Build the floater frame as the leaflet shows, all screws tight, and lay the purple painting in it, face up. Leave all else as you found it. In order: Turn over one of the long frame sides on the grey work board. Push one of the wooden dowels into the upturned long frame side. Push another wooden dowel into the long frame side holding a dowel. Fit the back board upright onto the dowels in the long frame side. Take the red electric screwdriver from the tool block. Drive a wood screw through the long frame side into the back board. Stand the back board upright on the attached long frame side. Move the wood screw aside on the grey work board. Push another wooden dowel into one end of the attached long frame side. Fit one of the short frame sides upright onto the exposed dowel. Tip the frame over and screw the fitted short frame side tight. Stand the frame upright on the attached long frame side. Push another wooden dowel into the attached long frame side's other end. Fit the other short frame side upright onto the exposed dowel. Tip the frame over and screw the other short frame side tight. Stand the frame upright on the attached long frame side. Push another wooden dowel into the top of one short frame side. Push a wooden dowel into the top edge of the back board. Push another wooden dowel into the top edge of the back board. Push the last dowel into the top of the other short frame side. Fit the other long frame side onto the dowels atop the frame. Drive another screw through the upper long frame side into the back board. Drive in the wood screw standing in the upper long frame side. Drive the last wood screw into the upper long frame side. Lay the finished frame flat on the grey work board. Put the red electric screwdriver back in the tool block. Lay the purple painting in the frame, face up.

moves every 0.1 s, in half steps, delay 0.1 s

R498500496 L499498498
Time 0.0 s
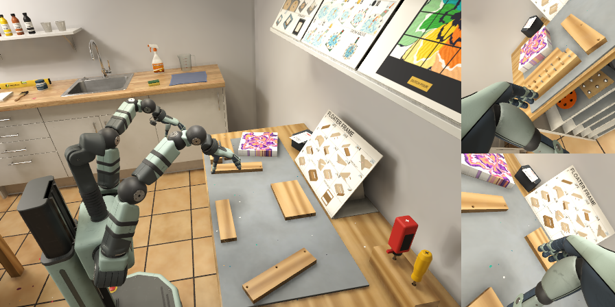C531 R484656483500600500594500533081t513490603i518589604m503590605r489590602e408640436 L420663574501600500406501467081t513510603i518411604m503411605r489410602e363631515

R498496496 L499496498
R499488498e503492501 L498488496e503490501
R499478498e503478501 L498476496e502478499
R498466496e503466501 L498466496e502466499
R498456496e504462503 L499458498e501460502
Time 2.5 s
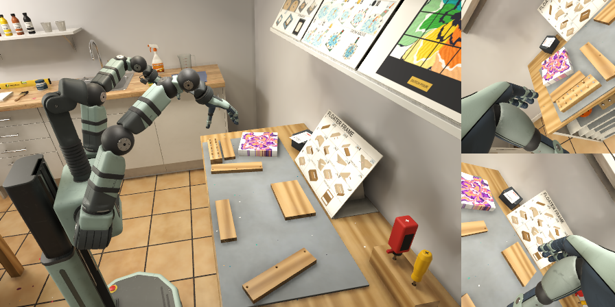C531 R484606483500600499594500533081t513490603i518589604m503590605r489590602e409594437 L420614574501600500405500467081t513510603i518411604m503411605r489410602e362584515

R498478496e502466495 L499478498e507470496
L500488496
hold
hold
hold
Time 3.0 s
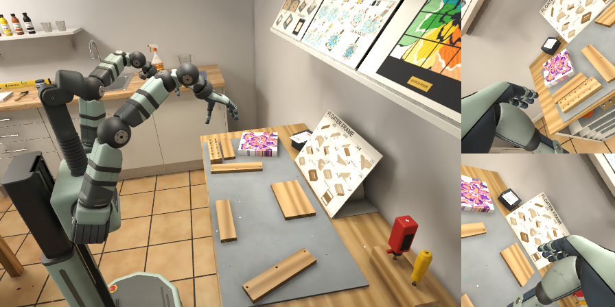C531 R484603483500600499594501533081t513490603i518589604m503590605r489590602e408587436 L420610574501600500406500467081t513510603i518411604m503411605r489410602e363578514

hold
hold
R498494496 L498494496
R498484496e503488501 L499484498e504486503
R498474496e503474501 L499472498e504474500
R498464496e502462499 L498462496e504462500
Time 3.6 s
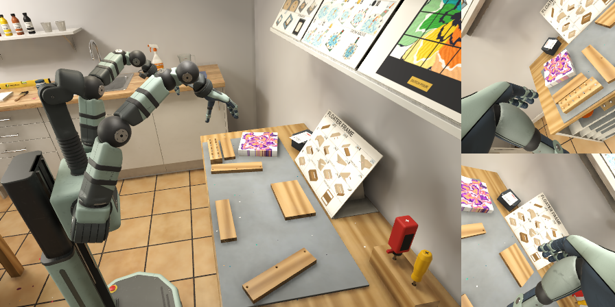C531 R484601483500600499594500533081t513490603i518589604m503590605r489590602e408586436 L420608574501600500406501467081t513510603i518411604m503411605r489410602e362577515

R497456495e504462503 L497456495e501460502
R497444495e505462509 L498444496e498456508
R498444496e506464511 L499444498e496456509
R499452498e506462506 L497450499e498458505
R499456498e504460503 L497454499e501458502
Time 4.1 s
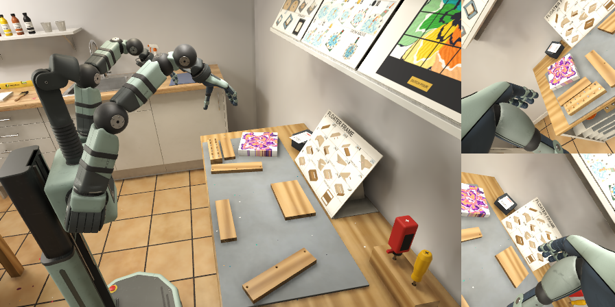C531 R484588482500600499594500533081t513490603i518589604m503590605r489590602e409576437 L420595574501600500405501467081t513510603i518411604m503411605r489410602e362566516

R498456496e503458501 L498456496e503458501
R497458495e502458499 L499458494e504458500
R498458496e503460501 L498456496e503458501
R498456496e504460503 L498454496e502458504
R498458496e504460503 L498456496e503458501
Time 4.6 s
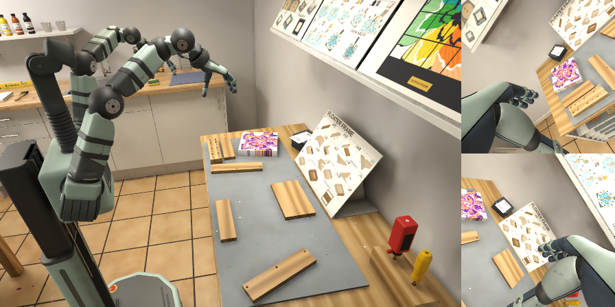C531 R484577483500600500594500533081t513490603i518589604m503590605r489590602e409564437 L420584574501600500406501467081t513510603i518411604m503411605r489410602e362555516

R496456497e503460501 L498456496e503458501
R498458496e503458501 L498458496e503458501
R498458496e503460501 L498458496e503458501
R498458496e503458501 L498456496e503458501
R498456496e504460503 L498454496e502458504
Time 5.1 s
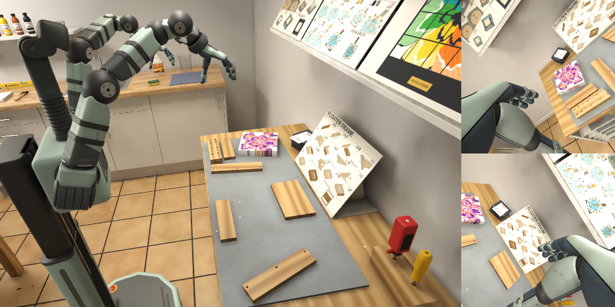C531 R484566483500600500594500533081t513490603i518589604m503590605r489590602e409553437 L420573574501600500405501467081t513510603i518411604m503411605r489410602e362544515

R497456495e503460501 L498456496e504458503
R497456495e504460503 L498456496e502458504
R498456496e504460503 L498456496e503458501
R498456496e504460503 L498454496e501458502
R498462496e502458499 L498460496e504458500
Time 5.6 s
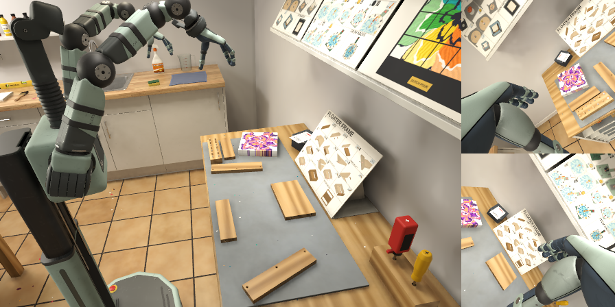C531 R484554483500600499594500533081t513490603i518589604m503590605r489590602e409542437 L420562574501600500406501467081t513510603i518411604m503411605r489410602e362533515

R498470496e501454493 L498468496e509458495
R498480496e502468495 L498480496e509470495
L500490496
hold
R498498496
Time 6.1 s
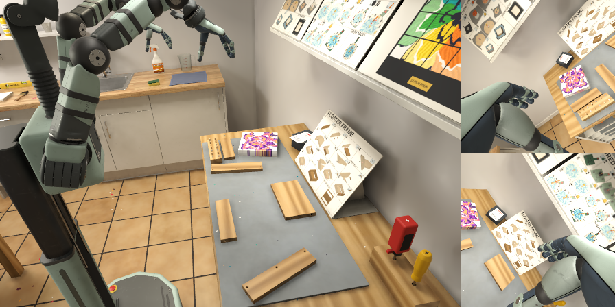C531 R484549483500600500594501533081t513490603i518589604m503590605r489590602e408533435 L420556574501600500406501467081t513510603i518411604m503411605r489410602e363524514

hold
hold
hold
B502502494
B506504483
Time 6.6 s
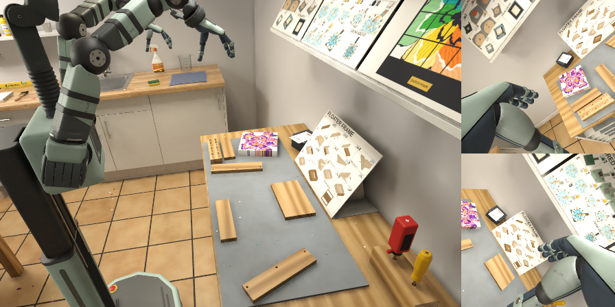C531 R484549483500600499594500533081t513490603i518589604m503590605r489590602e408533436 L420556574501600500405501467081t513510603i518411604m503411605r489410602e362524515

B510507470
B514510459
B517513448
B520515439
B523517431
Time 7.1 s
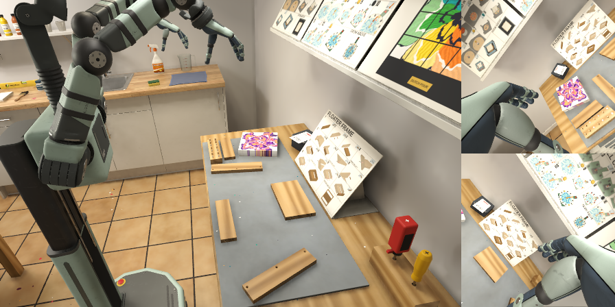C531 R492549470500600499598501519081t513490603i518589604m503590605r489590602e410533435 L441556569501600500402500481081t513510603i518411604m503411605r489410602e374524518

B525518425
B527518421
B528518420
B527519420
B526518423
